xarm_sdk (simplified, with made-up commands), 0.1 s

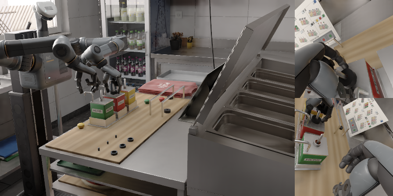R 528 -280 233, -2 -2 -100, 58 81 -3, 36, tips 17 21 124, 26 73 125, 6 73 125, -13 40 66. L 506 -20 156, -1 0 -100, -96 -27 1, 27, tips 17 -17 123, 26 -75 125, 6 -44 75, -13 -40 66. Base. Camera 1389 -1451 649, -41 86 -31, 90 43 -2
right.set_servo_cartesian([528.4, -280.0, 233.1, -178.5, -0.3, 144.2])
right.set_gripper_position(321)
right.move_thumb(16.9, 20.6, 123.7)
right.move_index(25.9, 73.4, 124.9)
right.move_middle(5.6, 73.3, 124.5)
right.move_ring(-13.1, 40.3, 66.3)
left.set_servo_cartesian([506.4, -19.9, 156.0, 179.6, 0.0, -74.5])
left.set_gripper_position(235)
left.move_thumb(16.7, -16.7, 123.4)
left.move_index(26.1, -75.3, 124.9)
left.move_middle(5.6, -44.0, 74.6)
left.move_ring(-13.1, -40.2, 66.3)
base.move(0.0, 0.0, 0.0)

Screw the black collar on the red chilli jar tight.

right.set_servo_cartesian([528.2, -279.5, 233.3, -178.5, -0.3, 144.2])
right.set_gripper_position(323)
right.move_thumb(17.0, 21.2, 123.6)
right.move_index(26.2, 73.2, 124.9)
right.move_ring(-13.4, 39.9, 66.1)
left.set_servo_cartesian([507.6, -19.1, 155.9, 179.6, 0.0, -74.5])
left.set_gripper_position(174)
left.move_thumb(16.7, -21.4, 123.4)
left.move_index(25.2, -70.8, 124.9)
left.move_middle(5.6, -44.0, 74.7)
left.move_ring(-13.3, -39.9, 65.9)
